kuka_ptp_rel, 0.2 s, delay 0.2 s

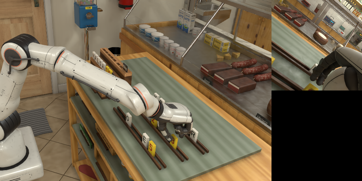R joints 42 18 91 38 49 -86, 657 -345 84, 24 0 -97, 97 2 23, 24, tips 21 44 177, 34 89 178, 9 89 178, -14 57 94, -31 56 85. Torso joints 345. Base. Camera 86 -1033 784, 42 75 -51, 89 -45 6

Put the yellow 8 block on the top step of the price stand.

PTP_REL {A1 -0.01, A2 0.08, A3 0.16, A4 0.26, A5 -0.18, A6 -0.22}
GRIP(7.9)
SET_thumb({thumb_x 0.1, thumb_y 2.0, thumb_z 0.0})
SET_index({index_x 0.0, index_y -3.6, index_z -0.1})
SET_middle({middle_x 0.0, middle_y -4.1, middle_z -0.1})
